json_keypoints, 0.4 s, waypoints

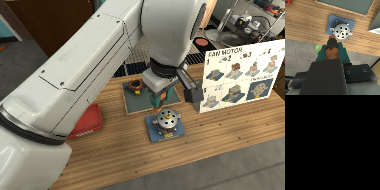R 695 90 268, -1 -1 -100, 44 -90 1, 31. Base. Head -12 56. Camera 512 181 578, 55 -11 -83, -20 -98 0
{"arm": {"points": [696.2, 91.5, 387.6, 683.5, 112.7, 267.4, 705.8, 67.0, 267.8]}, "base": [0.0, 0.0, 0.000], "head": [-0.204, 0.973]}

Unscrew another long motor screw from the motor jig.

{"arm": {"points": [696.1, 91.9, 388.3, 699.4, 101.6, 268.3, 689.8, 83.6, 268.3]}, "head": [-0.203, 0.973]}
